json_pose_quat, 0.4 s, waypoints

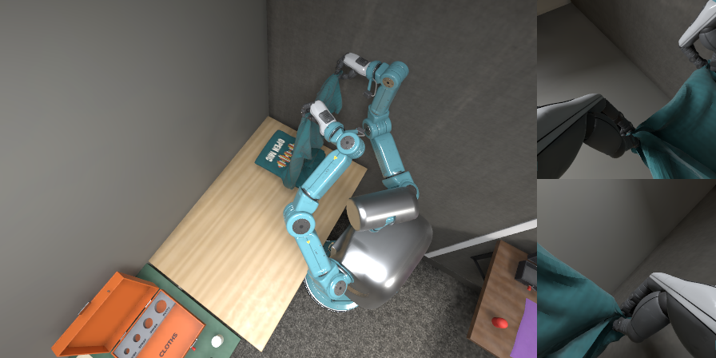R 572 -317 627, 56 -1 -83, 83 -1 56, 0, tips 15 28 123, 21 43 123, 4 44 124. L 520 -75 647, 66 -13 -74, -73 13 -67, 0, tips 16 -35 124, 22 -50 126, 4 -46 125. Base. Camera 196 435 1385, 30 -29 -91, -72 -69 -2
{"right": {"position": [0.572, -0.317, 0.627], "rotation": [0.209, 0.679, 0.673, 0.207], "gripper": 0.000, "thumb": [0.015, 0.028, 0.123], "index": [0.021, 0.043, 0.123], "middle": [0.004, 0.044, 0.124]}, "left": {"position": [0.520, -0.075, 0.647], "rotation": [0.230, -0.596, 0.717, -0.279], "gripper": 0.000, "thumb": [0.016, -0.035, 0.124], "index": [0.022, -0.050, 0.126], "middle": [0.004, -0.046, 0.125]}, "base": [0.000, 0.000, 0.000]}

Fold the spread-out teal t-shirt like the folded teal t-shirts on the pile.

{"right": {"position": [0.573, -0.329, 0.618], "rotation": [0.226, 0.713, 0.633, 0.201], "thumb": [0.020, 0.069, 0.105], "index": [0.017, 0.021, 0.109], "middle": [0.005, 0.033, 0.117]}, "left": {"position": [0.521, -0.087, 0.638], "rotation": [0.233, -0.597, 0.715, -0.280], "thumb": [0.021, -0.075, 0.102], "index": [0.017, -0.020, 0.109], "middle": [0.006, -0.033, 0.117]}}
